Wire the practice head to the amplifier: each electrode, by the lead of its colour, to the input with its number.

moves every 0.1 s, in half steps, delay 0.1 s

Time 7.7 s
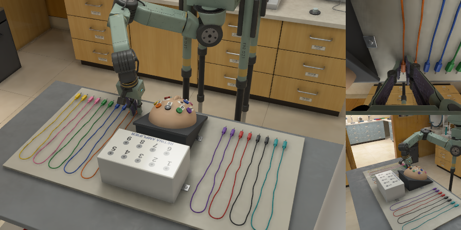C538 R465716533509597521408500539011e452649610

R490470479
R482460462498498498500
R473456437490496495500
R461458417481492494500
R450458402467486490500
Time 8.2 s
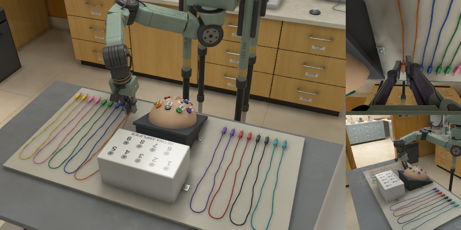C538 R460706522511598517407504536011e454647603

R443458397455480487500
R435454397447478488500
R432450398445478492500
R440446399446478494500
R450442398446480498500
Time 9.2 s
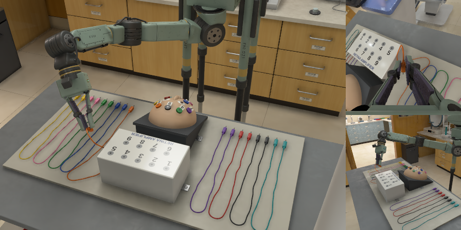C538 R435678466530575442405524482011e459659579

R521462396453492505500
R542472408455494505500
R561482416457494504500
R580490432458496502500
R596496446458496502500
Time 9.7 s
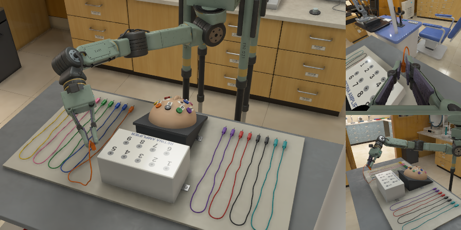C538 R445671441533549419406509468011e464666568

R604500469460498502500
R606504489468498501500
R599506515476498499500
R589512530486498499500
R569522535
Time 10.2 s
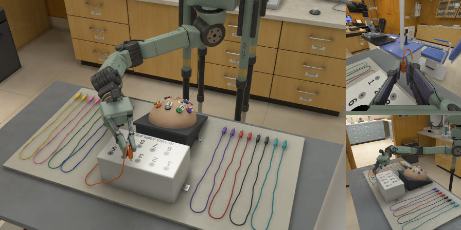C538 R471672437533524409406499466011e457682578

R551530534498498498500
R530534523
R517532514
R507526507
R504520502
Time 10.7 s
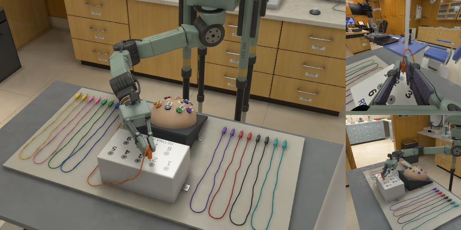C538 R481680443534522409406499465011e453686587

hold
R500504500
hold
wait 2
R500504502
R502506502498500502500
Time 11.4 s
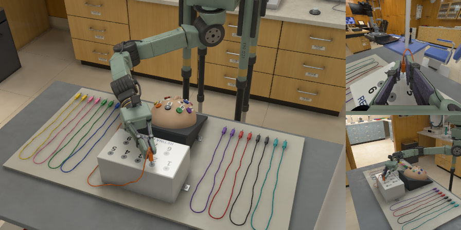C538 R481682443534522409406499465011e453688587

R502514500
R502518500500500500500
R500512500
hold
hold
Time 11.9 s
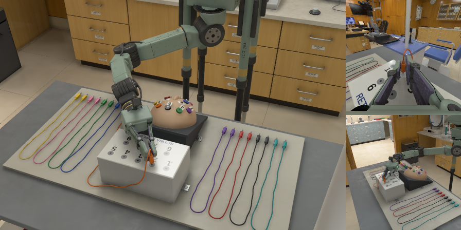C538 R482684444534521408406498465011e453690588

R500514498504500500500
R500522498
R502530498506500503500
R502538496508498503500
R502532496
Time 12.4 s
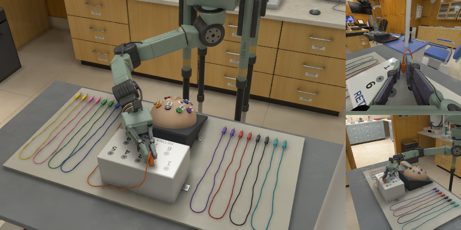C538 R482686444533522408406498465011e453690588

hold
hold
R500516498504500500510
R500502500502500500507
R500494500500500500500
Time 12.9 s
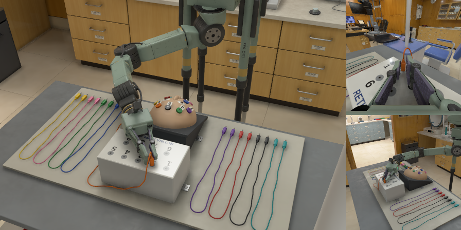C538 R482687444534522408406498465014e453691588

R498492502
R497494510
R492492517
R489482529
R488470535
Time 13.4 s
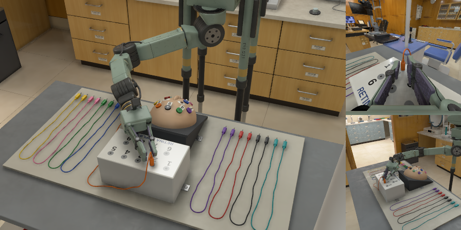C538 R481685446534522408406498465018e453691590

R491456531504498500500
R498446520508498501500
R512446515512496501500
R528456519516496500500
R549468527524494499500
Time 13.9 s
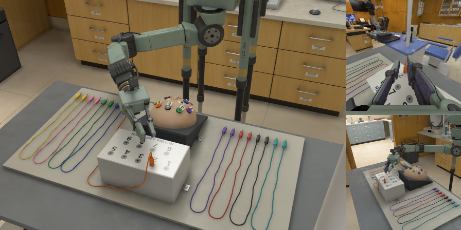C538 R481673453535528411407500463018e450682594

R568478537534494500500
R590494542547494497500
R604514543557498496500
R612532540561502494500
R617544537563504493500e546416443
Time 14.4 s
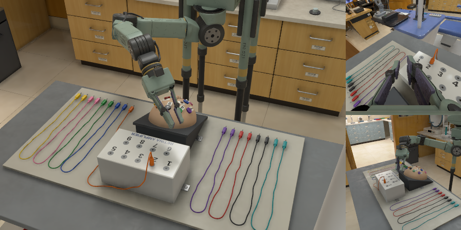C538 R503671463539559430408518464018e453659592

R615552530565508493500e556432428
R614552528565512495500e558468412
R616552528562516499500e563494402
R620552529562520503500e571504399
R620548529560524506500e585502398
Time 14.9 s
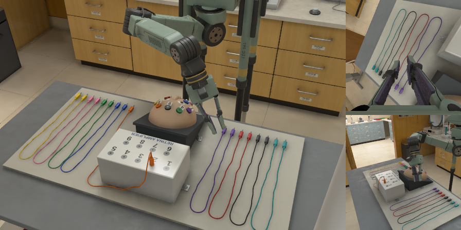C538 R535685471537588470407537491018e468646571

R623546531559526512500e599508398
R615546530554526520500e612502407
R611546530548526525500e621498418
R604542527539524526500e620498434
R590540524528520525500
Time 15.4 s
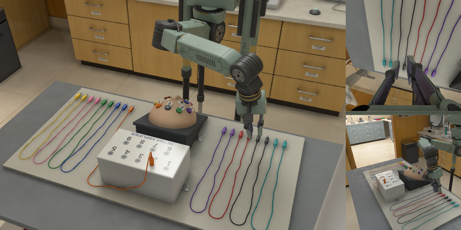C538 R566698479520597510406516529018e495646545

R570536520516512518500
R558534518511508511500
R541532514505504507500
R527530509
R514524503
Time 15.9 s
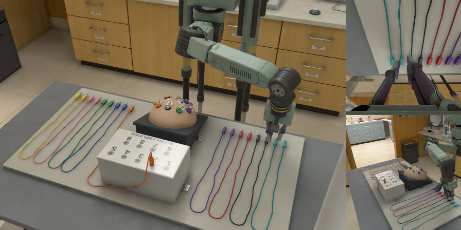C538 R583707484509597522408500538018e514649536

R506516503
R504508500
hold
hold
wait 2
R500506502
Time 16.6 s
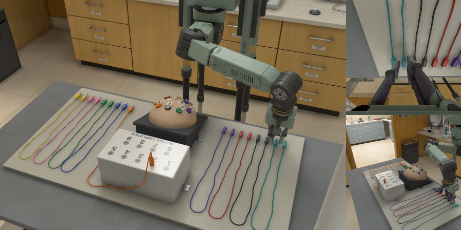C538 R584710484509597521408500538018e515650536

R500514502
R500520502
R500522502
R500520500
R500514500
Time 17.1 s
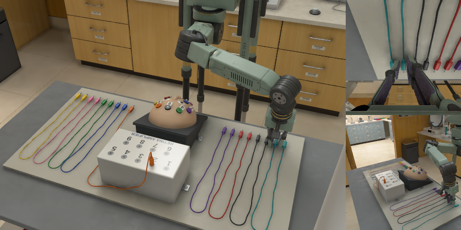C538 R584715485509597522408500538018e514652535

R500506500
hold
R500502500500500500482
hold
hold
hold
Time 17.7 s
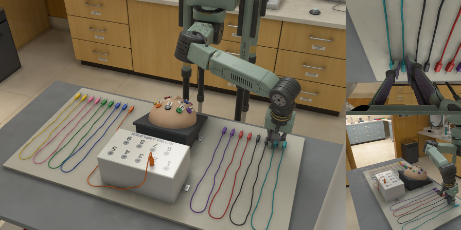C538 R584716485509597521408500538014e514653535

hold
hold
hold
hold
hold
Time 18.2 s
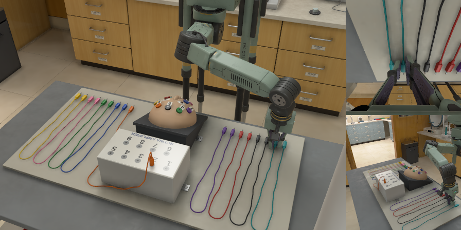C538 R584716485509597521408500538011e514653535

hold
R502502500
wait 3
R498494498
R494484495
R485470486
R474460475498498498500
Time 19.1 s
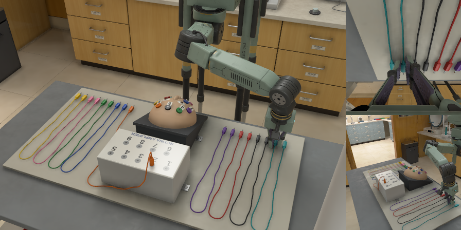C538 R583713484509597521408500538011e514652535

R458456461495494493500
R441452447489492487500
R426448438478486480500
R415446433467478472500
R409446430459474471500
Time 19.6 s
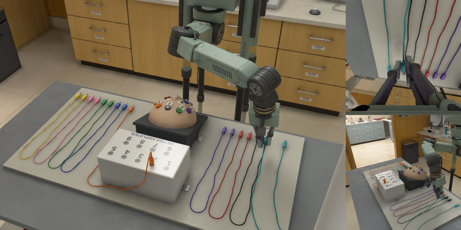C538 R568700471519598511405516529011e508649538

R411446432454476475500
R410442438450478481500
R409438444447480486500
R407432450447482490500
R408430456446482494500
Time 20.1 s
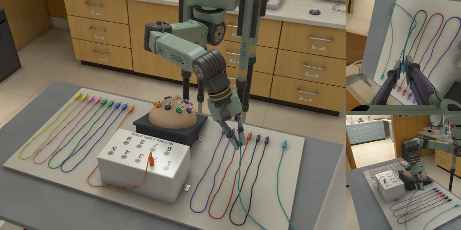C538 R544684455538589475408538495011e487650549

R404432458446484498500
R404438458448488500500
R400446459447490502500
R395454465447490504500
R396464479451492503500
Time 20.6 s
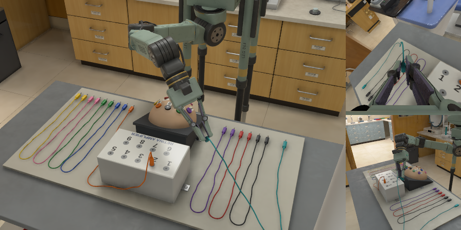C538 R517667444544568441410528466011e471655561

R392474493453496503500
R394484509455498503500
R397494519458498502500
R407500522464498500500
R419504522470498499500
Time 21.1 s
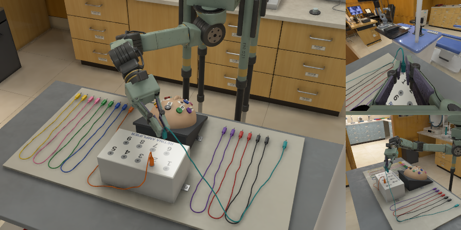C538 R489662445544540420411508455011e458671576

R432510515478500500500
R445518508484500498500
R459532504488502499500
R474546501490502499500
R486556501494500499500
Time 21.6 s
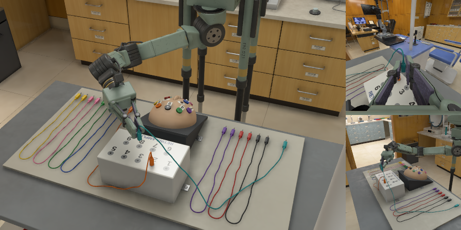C538 R473667448544525414411501454011e455687583

R492556499
R496548500
R498536500500500500500
R500524500
R500518500
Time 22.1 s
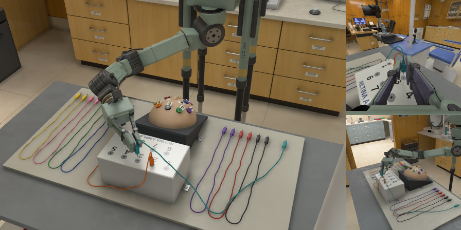C538 R471680448545523413411500454011e456697585

R500510500
hold
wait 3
R500502498
R498506498498500500500
R500514498
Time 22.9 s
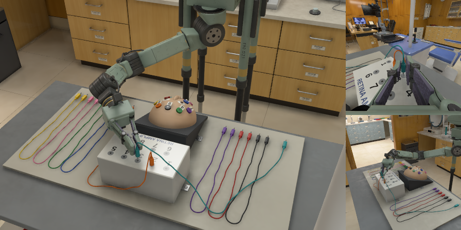C538 R471682448545523413411500454011e456699585

R500518500
R500512500
hold
hold
R502516498504500502500
R502524496506498503500
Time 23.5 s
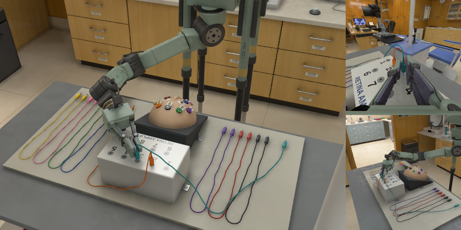C538 R471684448544521413411500454011e457701585

R503532494506498503500
R505538494508498503500
R505538494
hold
hold
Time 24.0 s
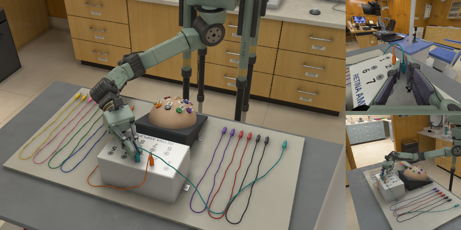C538 R471686447545523413411499454011e457701585

R502514496504500500510
R500502498500500500507
R500498500
hold
hold
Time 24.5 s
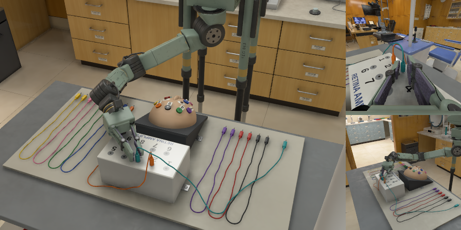C538 R471687447545522413411499454021e457702585

hold
R495500506
R492494517
R482484532
R475476546504502500500
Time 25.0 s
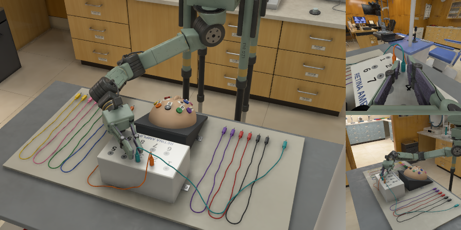C538 R471686449545522413411499454018e456701587

R467470561514502501500
R462468572524504501500
R457480582540508500500
R454494590554514502500
R454510596560516500500
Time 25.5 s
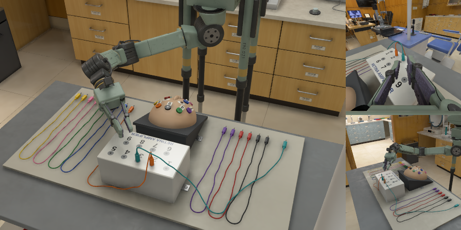C538 R462679466541538417409506458018e450690600

R455526598561516498500
R457540600561520498500
R459550602562522499500
R463552605562524499500
R465552607562526499500
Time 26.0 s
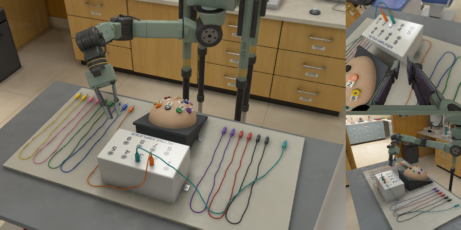C538 R450686493529577443404524484018e448669612

R469546605560526502500
R473538602558526504500
R476532598560526506500
R478528594559526508500
R481526586555524512500
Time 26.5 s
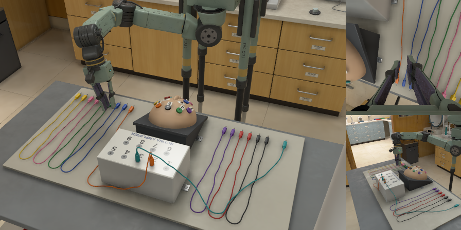C538 R442698521518597485405521521018e450655617

R484528579549520513500
R487528565535514510500
R488528553521508506500
R492528541512504503500
R495526526
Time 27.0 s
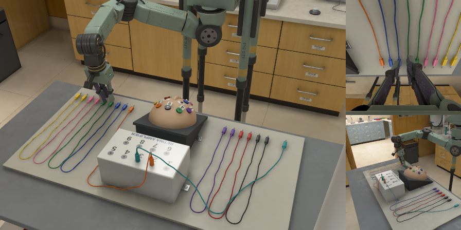C538 R438705540510598519409501541018e452649617

R497522514
R499516506
R500508500
R500504500
hold
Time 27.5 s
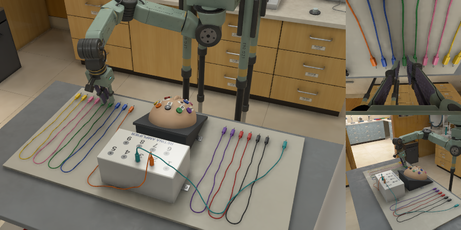C538 R437710544510597521409500542018e451651620

hold
hold
R498506498500496500500
R496514498500492500500
R498522498500494500500
R498522498500496500500
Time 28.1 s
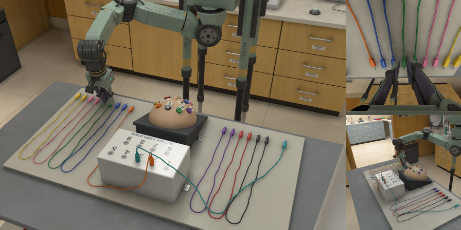C538 R437712544509597521408500539018e451651619

R500518500
R500512500
R500508500
hold
R500502500500500500482
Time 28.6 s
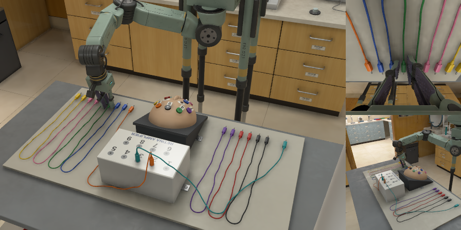C538 R437715544509597522407500538018e450653619

hold
hold
hold
hold
hold
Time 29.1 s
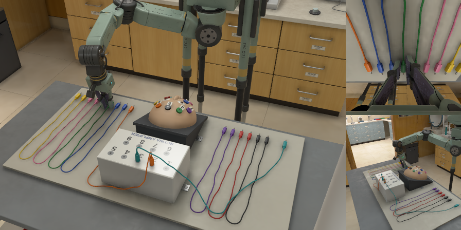C538 R437716544509597522407500538011e450653619

hold
hold
R500492496
R499482492
R496468477
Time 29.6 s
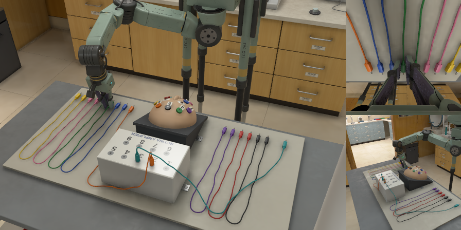C538 R437715544509597522407500538011e450653619

R494458461498500500500
R490448439492498497500
R486442422487496495500
R482438404475496491500
R481438393463494488500
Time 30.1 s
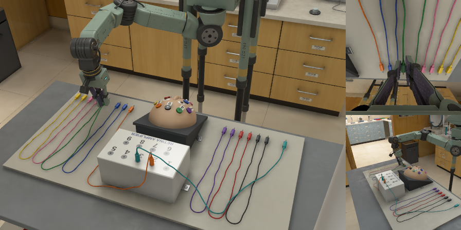C538 R435703531511598517407504536011e452650608

R480440389455496487500
R478444387451498489500
R476446389449498491500
R474448387449500493500
R474450385448500496500
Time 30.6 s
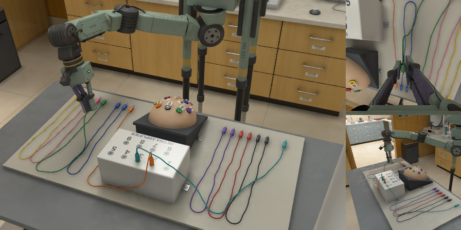C538 R429687502522595479408527526011e454653593

R476454387448500500500
R480454387447500502500
R486452384449500507500
R503454382449496511500
R520456384448492513500
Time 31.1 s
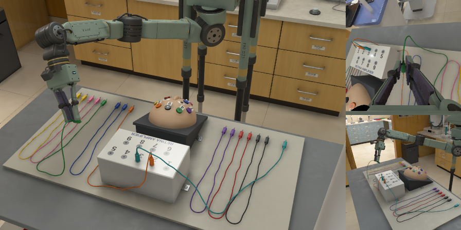C538 R423674471523576439407537510011e460656578

R537462393452490515500
R552470407456488515500
R566480427460484516500
R574488448462482514500
R573492474466482513500
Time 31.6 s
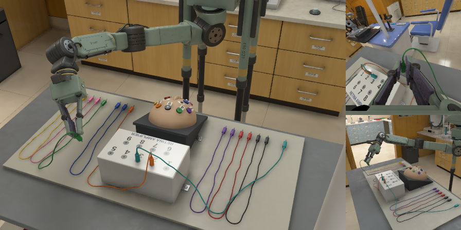C538 R435666445524549416404524486011e462664572

R571494497471480511500
R570500522473478511500
R567506535475476511500
R552520538481480508500
R541534534485482504500
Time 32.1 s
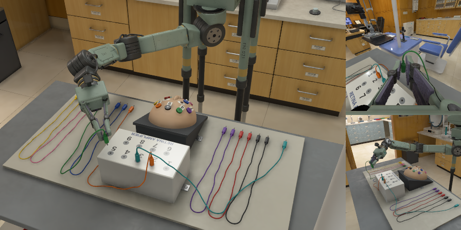C538 R454665445535529411407506465011e455679581

R527550527490488503500
R518556518494492503500
R509550511498494502500
R506540505
R502528502
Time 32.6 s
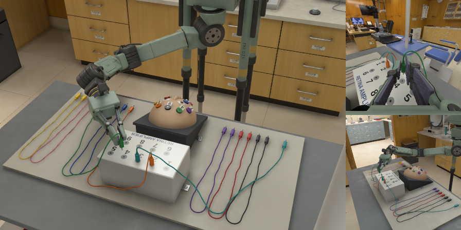C538 R461677451543523413410499456011e454693588

R502520500
R500510500
R500504500
hold
hold
hold
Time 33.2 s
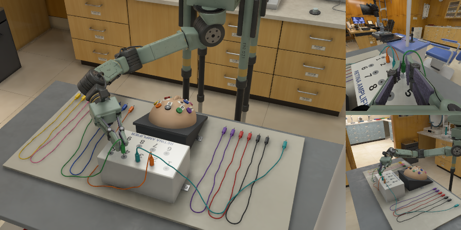C538 R461681452544523413411500455011e454696588

R500504502498500500500
R500508502
R500514500
R500518500
hold
R500506500
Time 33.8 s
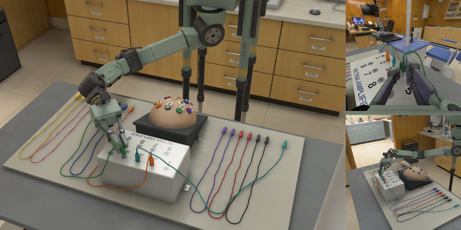C538 R461684452544522413411499455011e454698589

hold
hold
R500512498502500500500
R500520498504500500500
R500528496506500503500
R503534494508498503500
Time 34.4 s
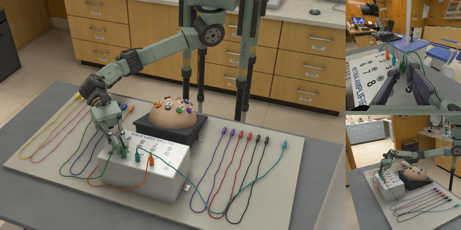C538 R461685452543522413411499455011e455699589

R500528496
hold
hold
R500514498504500500510
R500502500500500500507
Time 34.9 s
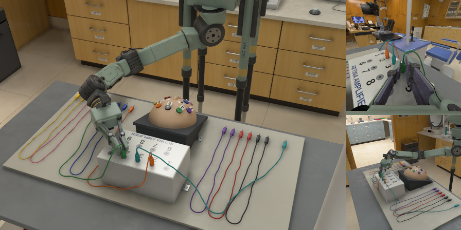C538 R461686452544523413411499455011e455699589

R500490500
R500490502
R497494508
R490496515
R483488528
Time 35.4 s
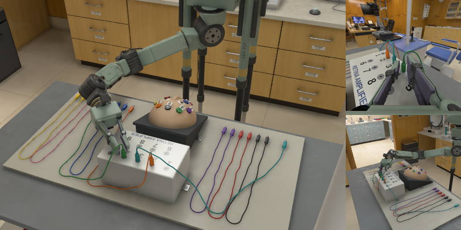C538 R461686453544523413411499455018e454699590

R479478544502500500500
R472476559510500499500
R462478570518500498500
R455486584533502495500
R450494595549506495500
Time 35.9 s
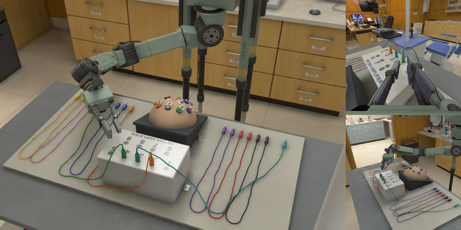C538 R453681467543530415410504456018e451695599

R447506601557508496500
R445518603561512496500
R445530601559516496500
R449538599557518498500
R449544599556520502500
